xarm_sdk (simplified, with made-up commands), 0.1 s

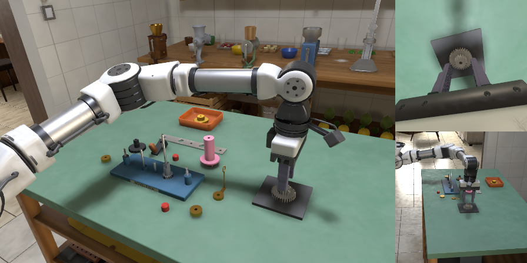R 586 -484 54, 0 0 -100, -98 18 0, 39. Base. Camera 51 -495 458, 82 33 -47, 34 -94 -6
arm.set_servo_cartesian([586.2, -483.8, 53.6, 179.9, 0.2, -100.2])
arm.set_gripper_position(304)
base.move(0.0, 0.0, 0.0)

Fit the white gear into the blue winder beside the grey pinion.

arm.set_servo_cartesian([586.2, -483.1, 49.8, 179.9, 0.2, -100.2])
base.move(-0.1, 0.1, 0.0)
